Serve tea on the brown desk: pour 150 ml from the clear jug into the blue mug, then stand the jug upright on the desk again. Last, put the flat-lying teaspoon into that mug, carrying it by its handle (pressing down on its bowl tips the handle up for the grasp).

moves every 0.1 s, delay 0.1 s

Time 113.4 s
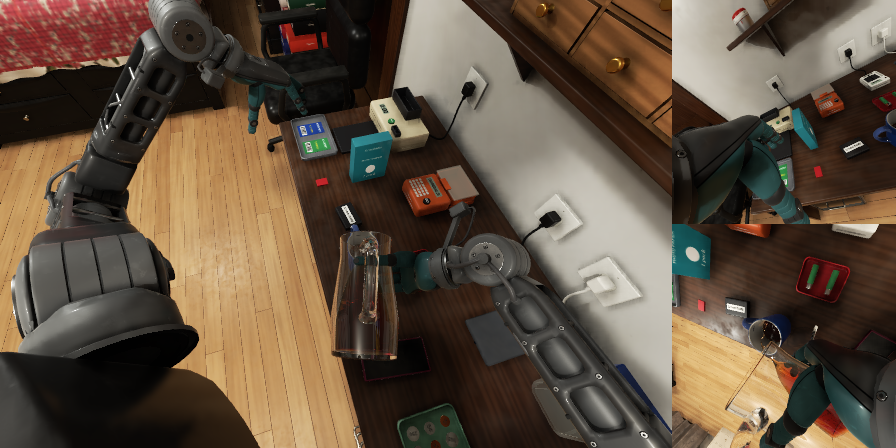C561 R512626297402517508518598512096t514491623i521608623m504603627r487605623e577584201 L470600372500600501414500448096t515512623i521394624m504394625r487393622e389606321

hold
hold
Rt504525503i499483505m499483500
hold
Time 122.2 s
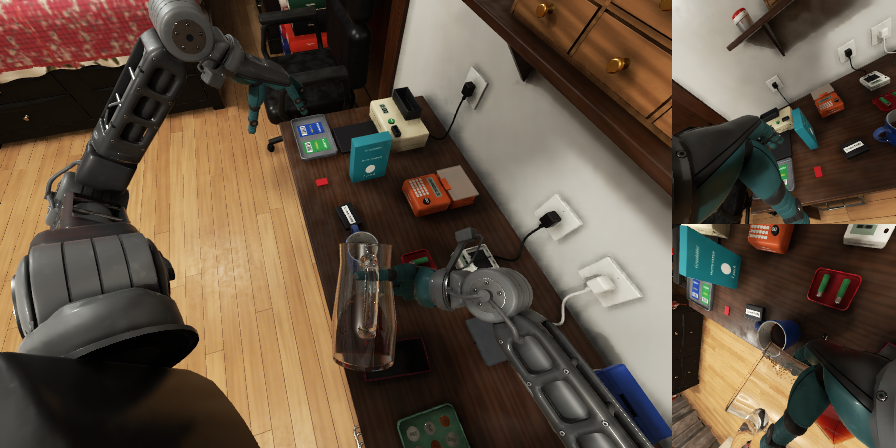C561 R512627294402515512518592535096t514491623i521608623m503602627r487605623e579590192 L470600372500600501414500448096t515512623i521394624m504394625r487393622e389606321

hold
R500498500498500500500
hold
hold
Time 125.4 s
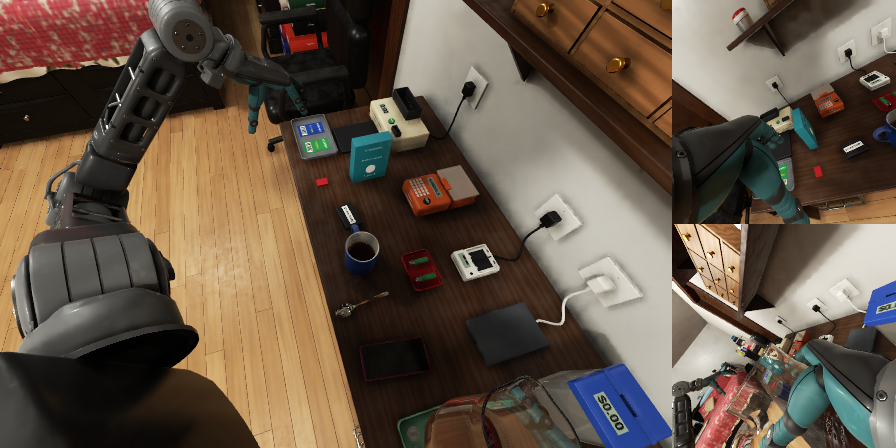C561 R550606234421506562561519576096t513490623i519607624m502602627r486604623e552587100 L470600372500600501414500448096t515512623i521394624m504394625r487393622e389606321

R510497490501503499500e485508493
R514498486501504499500e480510491
R518497482502505499500e474513489
R521498479502507499500e468519490
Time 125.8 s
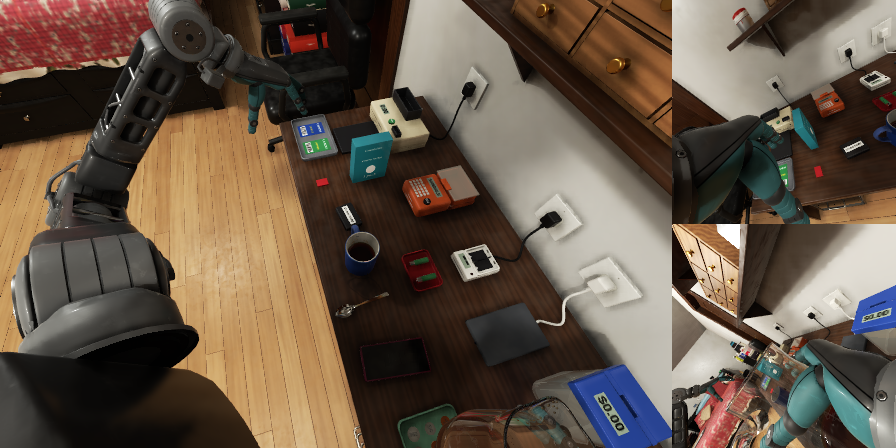C561 R555606229425506566565517574096t514490623i519607624m502602627r486604623e545590096 L470600372500600501414500448096t515512623i521394624m504394625r487393622e389606321

R523498476502508498500e463524492
R530498470503510498500e455534497
R538498464504512498500e451542505
R542499462505514497500e454545514
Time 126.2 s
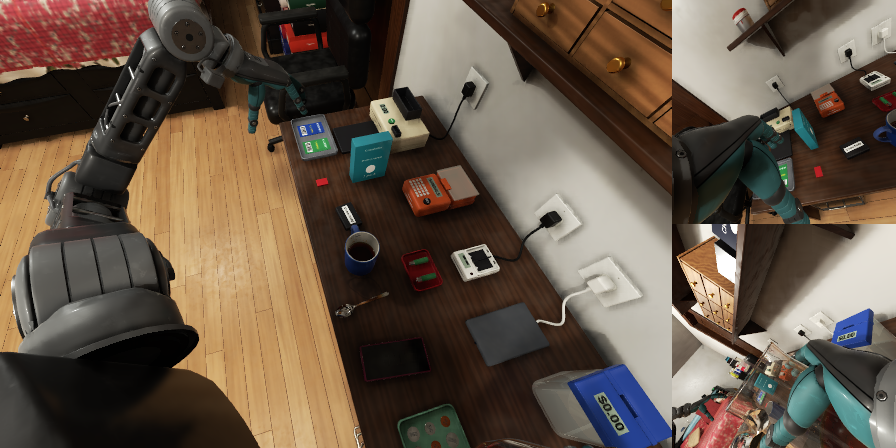C561 R566605218434504575575512565096t514490623i519607624m502602627r486604623e528601093 L470600372500600501414501448096t515512623i521394624m504394625r487393622e389606321

R544499464504514497500e463544521
R546501468504514497500e477540525
R549502474504514498500t502526503i501484504r501490502e489535527
R551505483503514498500e503527524
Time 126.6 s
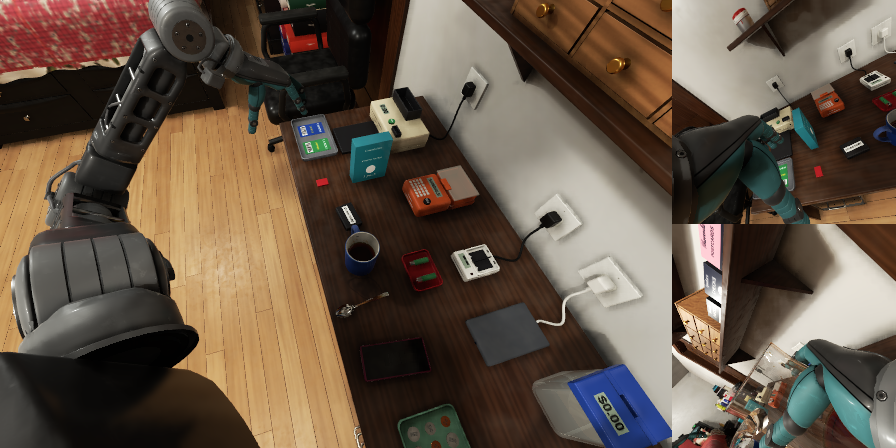C561 R584607204451502587587505549096t514490623i519607624m502601627r486604623e512620101 L470600372500600501414500448096t515512623i521394624m504394625r487393622e389606321

R553506493502514498500e514516518
R554509502501514499500m502486501e523508512
R554511507500514499500e526505511
R553515509499513500500e527505513
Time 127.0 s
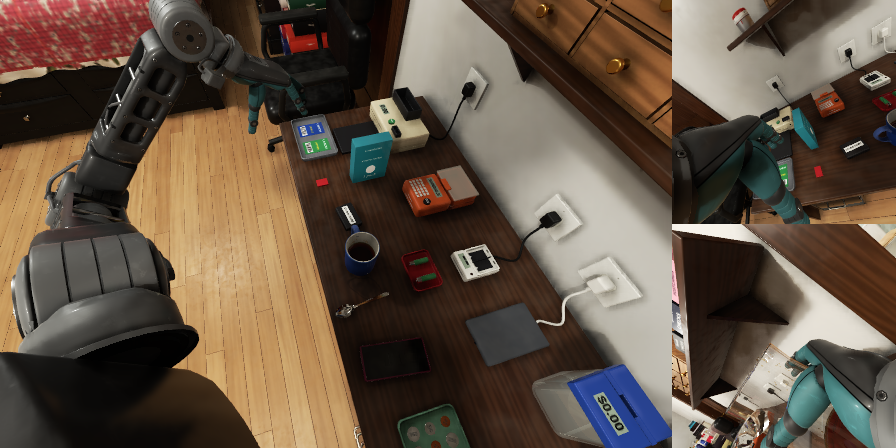C561 R607611201469499595595502531096t512489623i520607623m502601627r486603623e517628110 L470600372500600501414500448096t515512623i521394624m504394625r487393622e389606321

R549518509499512500500e524506515
R537524507500510500500e516509517
R524528505500506499500e507510517
R512526504499503500500e502509514
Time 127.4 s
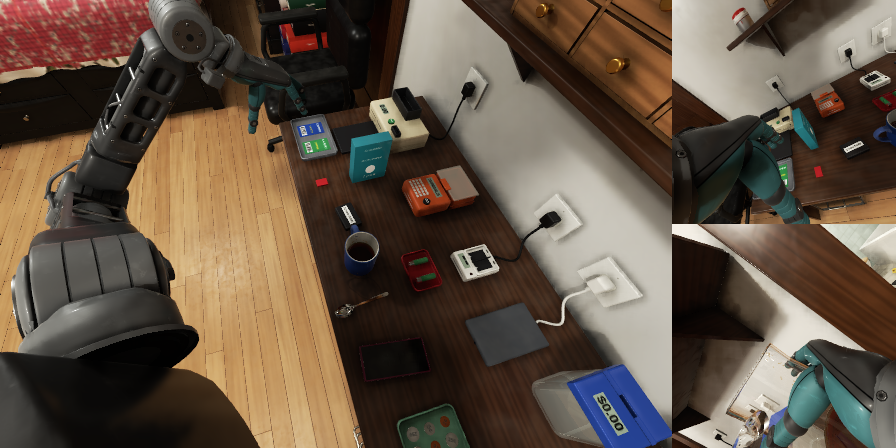C561 R625621203484499599599502516096t512489623i520607623m503601627r486604623e525632117 L471600372500600501414500448096t515512623i521394624m504394625r487393622e389606321

R506518503t505527503e500506509
R503508501e500502503
Re501499499
Re501498497
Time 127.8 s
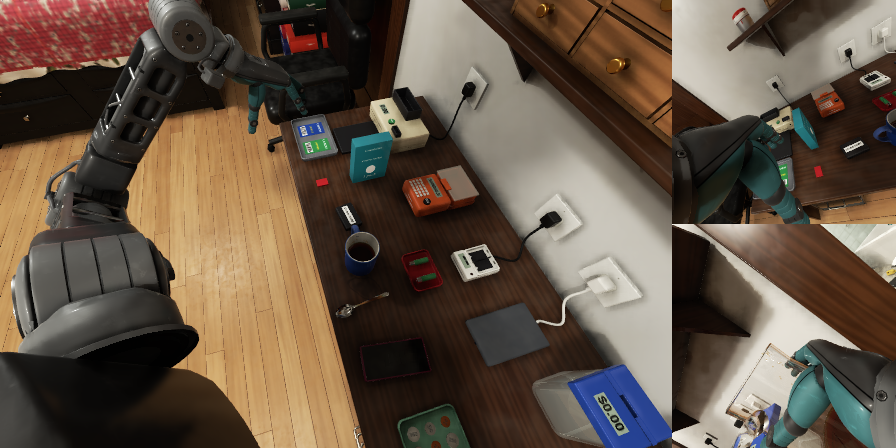C561 R627628204485500599599502515096t513489623i520607623m503601627r486603623e526636122 L470600372500600501414500448096t515512623i521394624m504394625r487393622e389606321

Re501498497
R501497500500500500500e501498498
R501498500501500500500e501498498
R501498500e501499498
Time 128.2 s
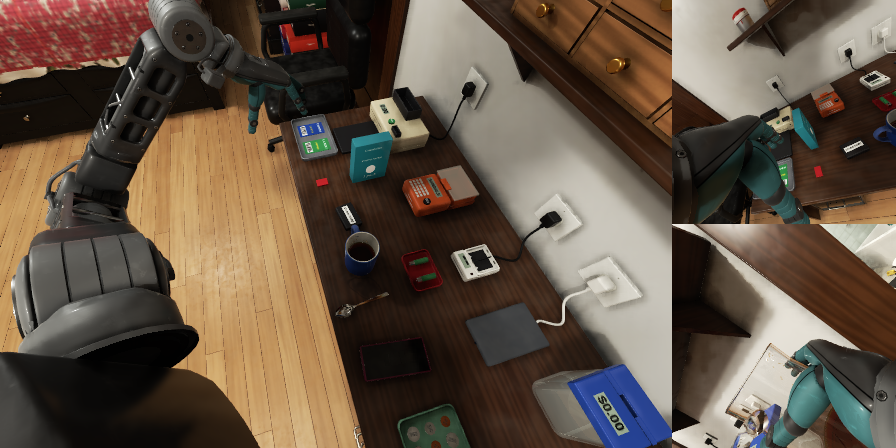C561 R627628204485500599599502515096t513489623i520607623m503601627r486603623e526635122 L470600372500600501414500448096t515512623i521394624m504394625r487393622e389606321

Re501499498
R501499500e500499499
R501501500e500500500
R501504500501500501500e500501501
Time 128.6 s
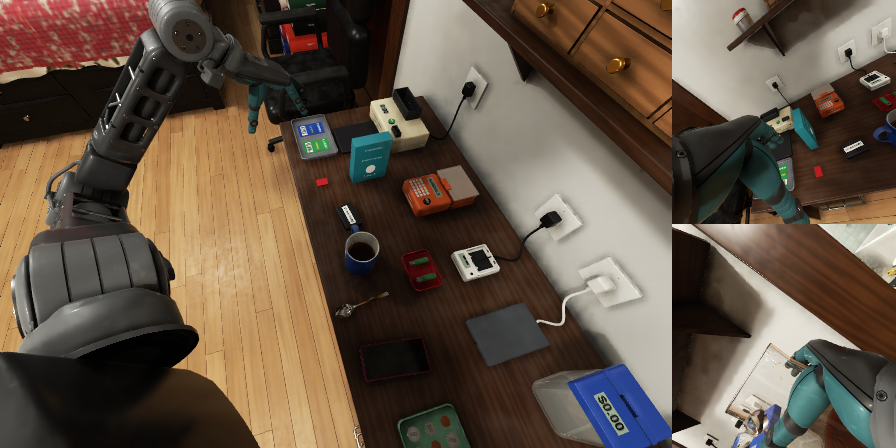C561 R627628204485499599599502515096t513489623i520607623m503601627r486603623e526635122 L470600372500600501414500448096t515512623i521394624m504394625r487393622e389606321

R501504500e500501501
R501504500500500500500
R501504500
R501504500e497505508
